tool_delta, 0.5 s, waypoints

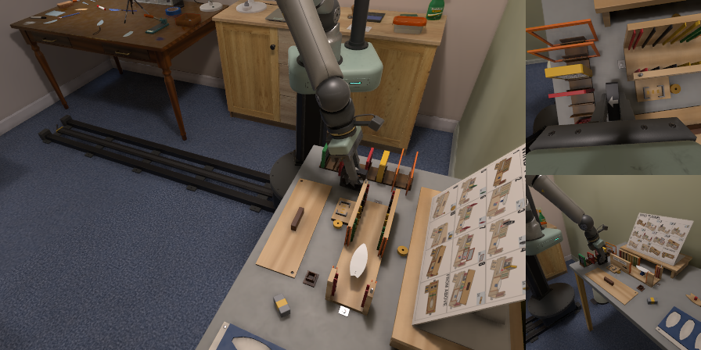R 203 610 653, 31 94 -17, -47 0 -88, 19. Base. Camera 671, -4 68 73, 100 6 0

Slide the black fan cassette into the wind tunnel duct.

R532501417496500510497 B500500500
